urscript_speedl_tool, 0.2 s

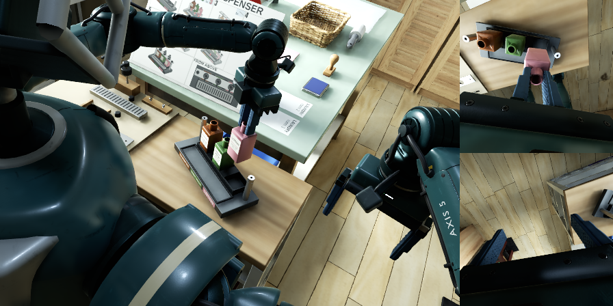R 292 456 338, 0 100 0, -79 0 61, 110. L 123 510 628, -1 100 1, 47 1 -88, 20. Base. Camera 1536, 11 69 72, 99 -16 0

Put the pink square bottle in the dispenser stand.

speedl(in_tool([0.000, 0.000, 0.000, 0.00, 0.00, 0.00]), a=5) # right
rq_move(0) # right
speedl(in_tool([0.025, 0.027, 0.145, -0.03, 0.00, 0.21]), a=5) # left
rq_move(255) # left
set_base([0.000, 0.000, 0.00])
